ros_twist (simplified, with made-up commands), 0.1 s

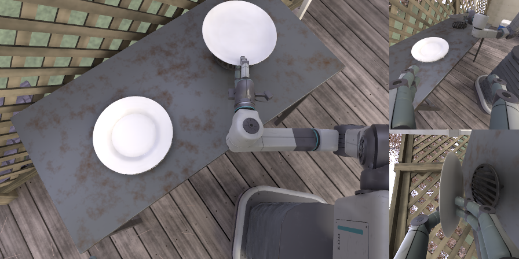R 385 -538 145, 14 -98 -16, -2 16 -99, 0, tips 0 -8 145, 12 8 146, -12 8 146. L 582 83 245, -12 -80 -58, -98 17 -3, 126, tips 0 75 145, 12 -74 147, -12 -74 147. Camera 442 -108 855, 7 -26 -96, -98 -18 -3

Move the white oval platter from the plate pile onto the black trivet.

right_twist: {linear: {x: -0.005, y: 0.000, z: -0.039}, angular: {x: -0.04, y: -0.03, z: 0.01}}
right_gripper: {position: 0.000}
right_thumb: {thumb_x: 0.000, thumb_y: 0.000, thumb_z: 0.000}
right_index: {index_x: 0.000, index_y: 0.000, index_z: 0.000}
right_middle: {middle_x: 0.000, middle_y: 0.000, middle_z: 0.000}
left_twist: {linear: {x: 0.000, y: 0.000, z: 0.000}, angular: {x: 0.00, y: 0.00, z: 0.00}}
left_gripper: {position: 0.126}
left_thumb: {thumb_x: 0.000, thumb_y: 0.000, thumb_z: 0.000}
left_index: {index_x: 0.000, index_y: 0.000, index_z: 0.000}
left_middle: {middle_x: 0.000, middle_y: 0.000, middle_z: 0.000}
